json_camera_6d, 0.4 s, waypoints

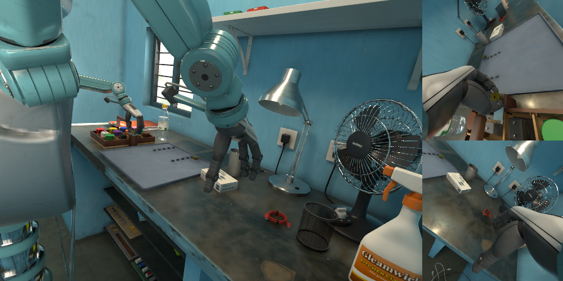R 38 73 414, -13 96 25, 70 -9 71, 96, tips 15 -12 123, 21 106 124, 4 106 125. L -400 -51 1115, -14 96 24, -97 -18 17, 18, tips 16 -30 124, 22 -63 125, 3 -63 126. Base. Camera 376, 13 -96 -25
{"right": {"position": [0.038, 0.073, 0.414], "rotation": [-0.700, -0.273, 0.660, 0.701, -0.091, 0.707], "gripper": 0.096, "thumb": [0.015, -0.012, 0.123], "index": [0.021, 0.106, 0.124], "middle": [0.004, 0.106, 0.125]}, "left": {"position": [-0.400, -0.051, 1.115], "rotation": [-0.204, 0.208, -0.957, -0.969, -0.180, 0.168], "gripper": 0.018, "thumb": [0.016, -0.030, 0.124], "index": [0.022, -0.063, 0.125], "middle": [0.003, -0.063, 0.126]}, "base": [0.000, 0.000, 0.000]}

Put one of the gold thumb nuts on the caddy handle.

{"right": {"position": [0.037, 0.073, 0.414], "rotation": [-0.700, -0.272, 0.660, 0.701, -0.091, 0.707], "gripper": 0.096, "thumb": [0.015, -0.012, 0.123], "index": [0.021, 0.106, 0.124], "middle": [0.004, 0.106, 0.125]}, "left": {"position": [-0.400, -0.051, 1.114], "rotation": [-0.272, 0.195, -0.942, -0.952, -0.196, 0.234], "gripper": 0.004, "thumb": [0.015, -0.036, 0.122], "index": [0.021, -0.057, 0.123], "middle": [0.004, -0.061, 0.125]}, "base": [0.000, 0.000, 0.000]}
